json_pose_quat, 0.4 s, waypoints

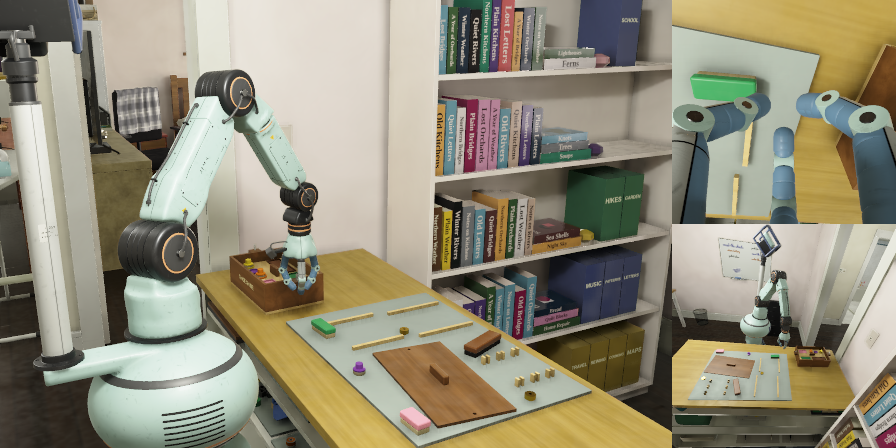R 220 -403 923, 4 -1 -100, 95 -30 4, 25, tips 0 -21 147, 17 10 146, -18 10 146. Base. Camera -1361 248 1586, 87 -41 -28, -43 -90 -1
{"arm": {"position": [0.220, -0.403, 0.923], "rotation": [0.016, 0.806, 0.592, 0.014], "gripper": 0.025, "thumb": [0.000, -0.021, 0.147], "index": [0.017, 0.010, 0.146], "middle": [-0.018, 0.010, 0.146]}, "base": [0.000, 0.000, 0.000]}

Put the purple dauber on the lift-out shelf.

{"arm": {"position": [0.071, -0.413, 0.903], "rotation": [0.009, 0.835, 0.550, 0.006], "index": [0.016, 0.010, 0.146]}}
